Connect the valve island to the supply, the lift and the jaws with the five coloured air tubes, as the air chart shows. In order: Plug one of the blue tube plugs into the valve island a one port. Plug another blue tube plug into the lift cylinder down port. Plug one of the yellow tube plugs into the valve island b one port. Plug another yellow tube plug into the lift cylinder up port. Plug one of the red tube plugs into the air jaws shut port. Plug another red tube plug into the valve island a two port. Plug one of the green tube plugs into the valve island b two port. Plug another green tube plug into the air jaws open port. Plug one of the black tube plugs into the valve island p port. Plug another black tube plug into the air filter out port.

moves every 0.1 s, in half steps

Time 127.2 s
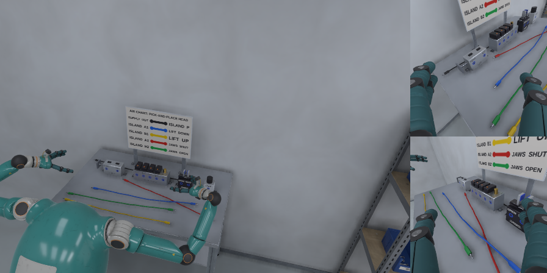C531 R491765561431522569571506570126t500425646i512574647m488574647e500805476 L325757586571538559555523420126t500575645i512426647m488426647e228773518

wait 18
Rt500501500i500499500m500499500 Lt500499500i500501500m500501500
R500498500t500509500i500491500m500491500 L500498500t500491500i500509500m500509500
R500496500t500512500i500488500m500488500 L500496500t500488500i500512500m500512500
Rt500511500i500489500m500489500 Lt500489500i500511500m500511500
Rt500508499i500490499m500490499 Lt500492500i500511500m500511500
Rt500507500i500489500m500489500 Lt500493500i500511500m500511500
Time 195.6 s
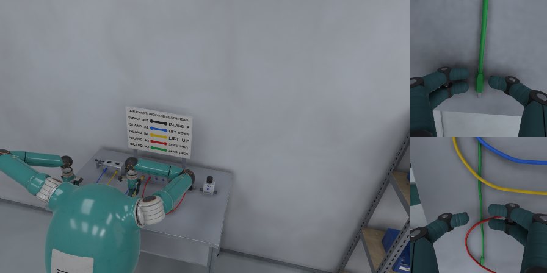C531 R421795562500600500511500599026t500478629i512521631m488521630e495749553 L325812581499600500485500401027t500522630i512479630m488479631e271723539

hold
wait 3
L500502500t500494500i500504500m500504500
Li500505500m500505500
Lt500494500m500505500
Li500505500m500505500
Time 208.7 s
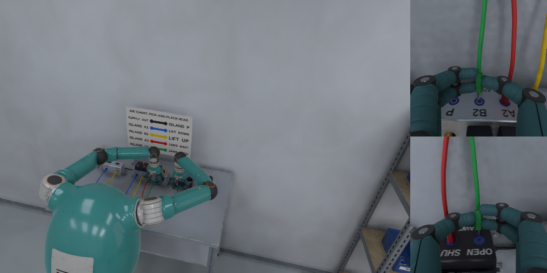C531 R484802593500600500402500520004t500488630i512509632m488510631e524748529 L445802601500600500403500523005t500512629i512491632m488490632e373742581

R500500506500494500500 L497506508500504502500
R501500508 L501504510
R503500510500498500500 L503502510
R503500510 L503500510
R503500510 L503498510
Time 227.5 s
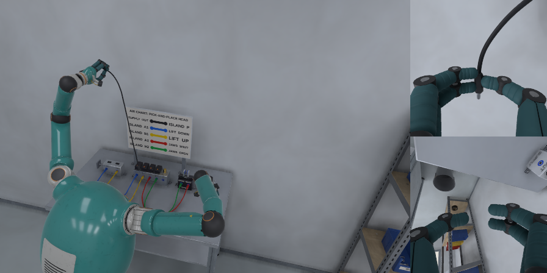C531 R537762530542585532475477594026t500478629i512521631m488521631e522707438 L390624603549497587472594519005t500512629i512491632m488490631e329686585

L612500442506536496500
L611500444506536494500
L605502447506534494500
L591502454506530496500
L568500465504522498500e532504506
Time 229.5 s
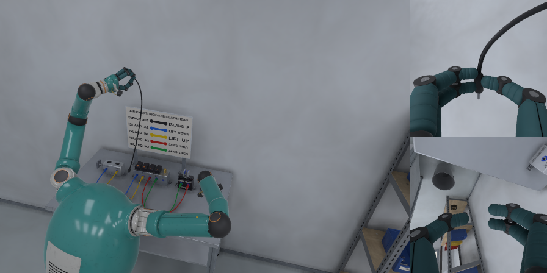C531 R542762530541585533473477594026t500478629i512521631m488521631e528707437 L426624584574489567485594532005t500512629i512491632m488490631e351687584

B500477508
B500475509
B500472510
B500470511
B500468512
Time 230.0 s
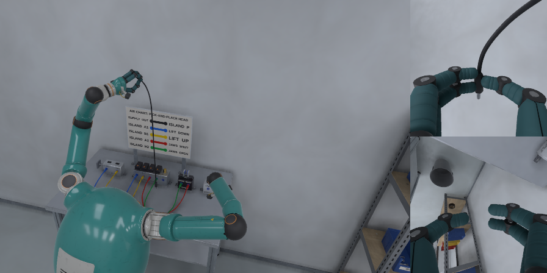C531 R554762528540585534470477593026t500478629i512521631m488521631e542707435 L435624578571489569484594531005t500512629i512491632m488490631e360687576

B500466512
B500464513
B500463513
B500463513
B500461514
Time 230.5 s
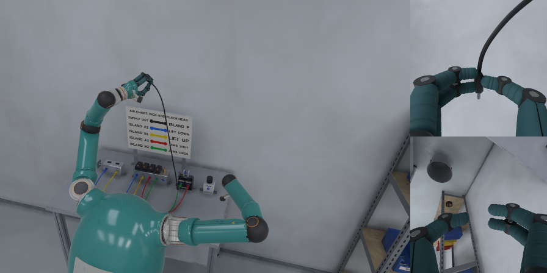C531 R569762527538585536465477591026t500478629i512521631m488521631e562707434 L448624572568489573482594530005t500512629i512491632m488490631e373687566

B500460515
B500461514
B500461514
B500461514
B500461514
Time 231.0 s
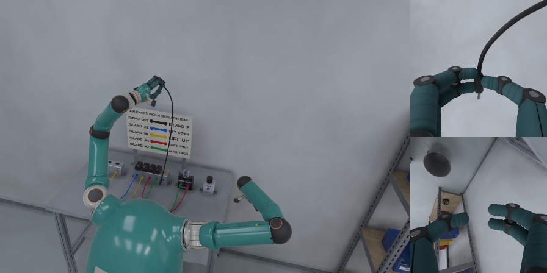C531 R585762527536585538461477589026t500478629i512521631m488521631e583707434 L462624565564489576481594529005t500512629i512491632m488490631e388687555

B500461514
B500463513
B500464513
B500466512
B500468511
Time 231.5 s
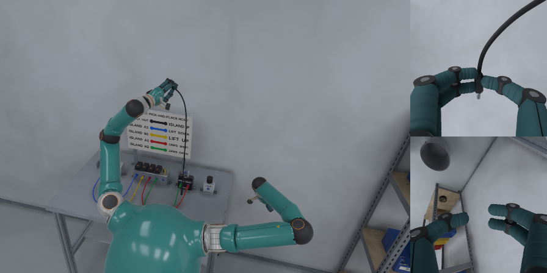C531 R601762528534585540456477587026t500478629i512521631m488521631e603707434 L476624559560489579479594528005t500512629i512491632m488490631e402687546

B500470511
B500472510
B499475509
B499478508
B500481507
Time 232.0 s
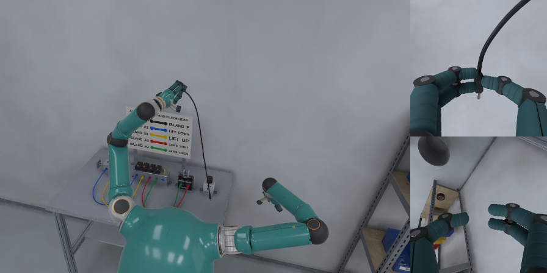C531 R611762528533585541453477585026t500478629i512521631m488521631e618707435 L486624556557489581478594528005t500512629i512491632m488490631e412687540

B500483506
B500486505
B500489504
B500493503
hold
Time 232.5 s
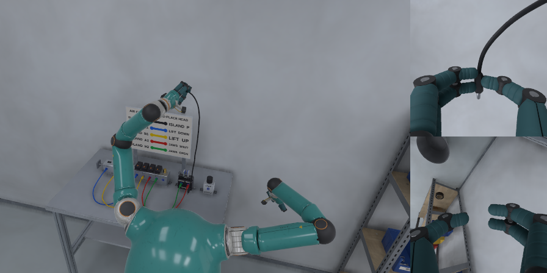C531 R616762529532585542452477585026t500478629i512521631m488521631e625707436 L490624554556489582478594527005t500512629i512491632m488490631e418687537

hold
hold
hold
hold
hold
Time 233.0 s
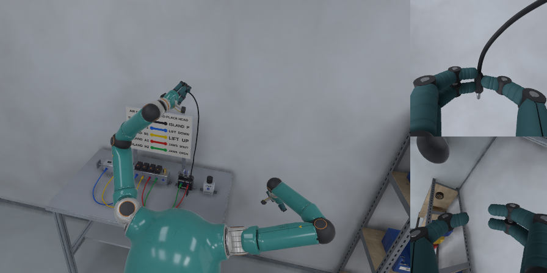C531 R616762529532585542452477585026t500478629i512521631m488521631e625707436 L490624555556489582478594527005t500512629i512491632m488490631e417687537

hold
hold
hold
L506510504
L513524509502502498500
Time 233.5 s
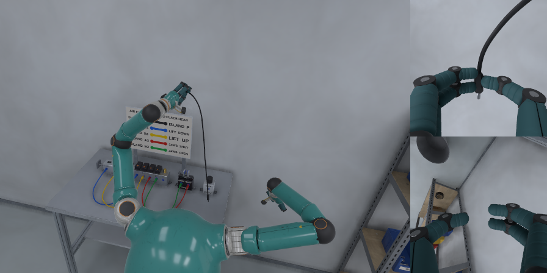C531 R616762529532585542452477585026t500478629i512521631m488521631e625707436 L490626555556489582478594527005t500512629i512491632m488490631e418687537

L525546520504502498500
L534564526506502498500
L542580531506504498500
L542586531506504496500
L536586528502504498500
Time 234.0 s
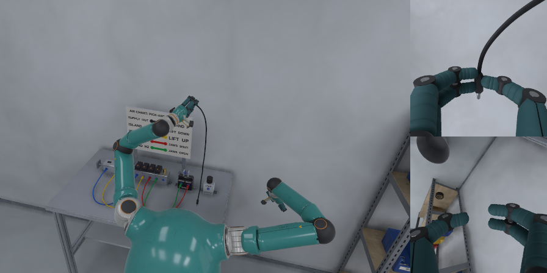C531 R616762529532585542452477585026t500478629i512521631m488521631e625707436 L500645562558483580482593533005t500512629i512491632m488490631e417701545

L525578518
L513572509494502504500
L504568504490500507500
L492564501488498507500e480520501
L480562499486494507500e474514498
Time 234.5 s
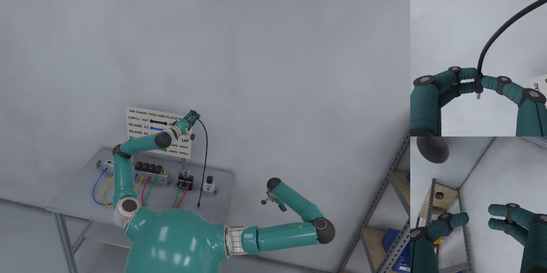C531 R616762529532585542452477585026t500478629i512521631m488521631e625707436 L502664564558491581478594526005t500512629i512491632m488490631e414711548

L456558499484488507500e467506490
L434552498480482505500
L410548498474476506500
R498500500 L396548497472472506500e438492470
R484502503500502502500 L392546497472470506500e414474446
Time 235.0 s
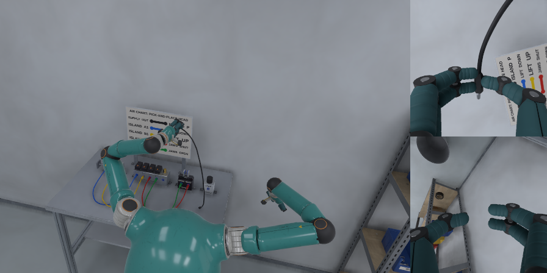C531 R615762529532585542452477585026t500478629i512521631m488521631e625707436 L480679564542511590470595502005t500512629i512491632m488490631e402711543

R466502506500506506500 L390546497472470506500e407468428
R439504510501508512500 L388546498470468506500e406470420
R417510514499512516500 L390550499470470506500e417488421
R405510518499514518500 L390550501470472506500e431500426
R401512521499514520500 L394554505470474508500e441510432
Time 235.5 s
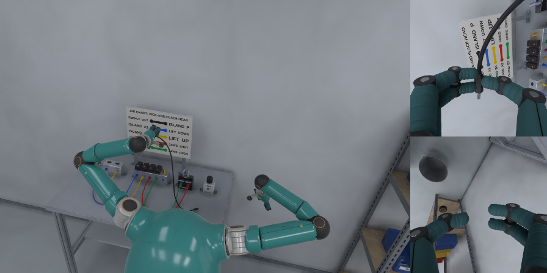C531 R595764533525589539464471589026t500478629i512521631m488521631e630720452 L449693564515537592468590469005t500512629i512491632m488490631e378707523

R399506519499514520500 L398556507472476508500e440508420
R397510517499516520500 L402566509473480510500e442510410
R397510519499516520500 L407572512475484510500
R399512519499514520500 L413580518475488512500
R397510519499514522500e460514589 L413582518473488512500
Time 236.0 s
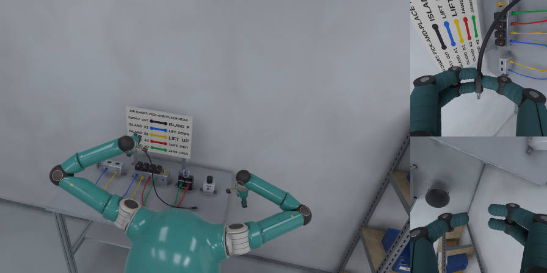C531 R567767538513592536482466592026t500478629i512521631m488521631e625733481 L423712568496559581467576444005t500512629i512491632m488490631e363707496

R399510519499514522500e455500579 L415582518473490512500
R399510519499516520500e449506580 L415582520475490512500
R397512519499516520500 L413582520475490512500
R397510519499514522500 L415582520475490510500
R399510519499514522500e442506562 L419582518472490506500
